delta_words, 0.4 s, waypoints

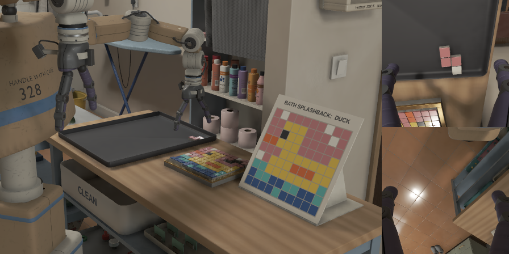R -227 330 1073, 0 100 0, 27 0 96, 126, tips 0 -74 146, 0 74 147. L 15 618 1901, 0 100 0, 80 0 60, 126, tips 0 75 146, 0 -73 147. Base. Camera 688, 0 32 95, 100 -1 0

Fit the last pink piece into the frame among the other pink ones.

R right 0 tipaway 0i500500500 L right 11 down 15 near 4 tipaway 0 close 24t500484501i500517500 B500500500
